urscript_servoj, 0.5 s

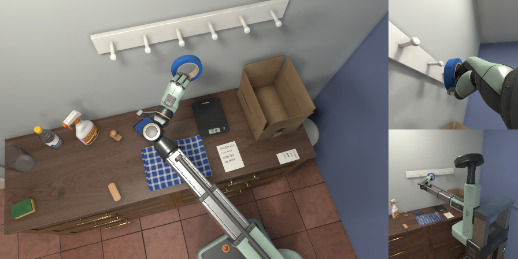R joints -14 101 152 152 -100 -71 93, 858 -14 1335, 57 -72 -40, 9 -43 90, 11, tips 16 34 124, 21 60 125, 3 60 125, -12 53 119. Torso joints 676. Camera 339 214 2218, 33 -18 -93, -48 -88 0
servoj([-0.2480, 1.7552, 0.152, 0.152, -1.7434, -1.2420, 1.6289])
rq_move(225)
set_thumb([0.016, 0.034, 0.124])
set_index([0.021, 0.060, 0.125])
set_middle([0.003, 0.060, 0.125])
set_ring([-0.012, 0.053, 0.119])
set_torso([0.676])

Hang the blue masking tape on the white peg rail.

servoj([-0.2401, 1.7666, 0.170, 0.170, -1.7895, -1.3091, 1.7177])
rq_move(255)
set_thumb([0.019, 0.067, 0.109])
set_index([0.020, 0.043, 0.118])
set_middle([0.005, 0.046, 0.119])
set_ring([-0.012, 0.054, 0.119])
